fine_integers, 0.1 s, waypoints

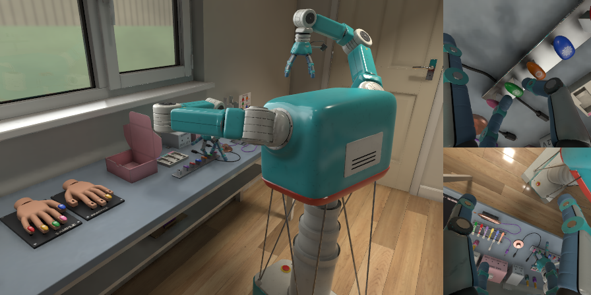R 329 -186 372, 0 0 -100, 0 100 0, 126, tips 0 -73 123, 72 0 123, 0 72 123, -72 0 123. L 487 171 33, 13 4 -99, -33 95 0, 23, tips 0 18 123, 92 0 112, 0 -18 123, -95 0 110. Base. Camera -557 834 560, 76 -53 -37, -57 -82 0
32873,-18566,37230,27,31382,15,12610,0,-7256,12322,7237,0,12328,0,7238,12328,-7239,0,12327,48727,17066,3324,-4973,29654,333,2271,0,1780,12304,9201,0,11220,0,-1831,12306,-9493,0,10976,0,0,0

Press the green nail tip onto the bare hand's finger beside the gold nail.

32854,-18606,37263,8,31421,6,12610,0,-7253,12323,7235,0,12329,0,7235,12329,-7235,0,12329,48743,17095,3347,-4834,29650,390,1248,0,1280,12304,9525,0,10909,0,-1331,12306,-9590,0,10923,-16,7,-9
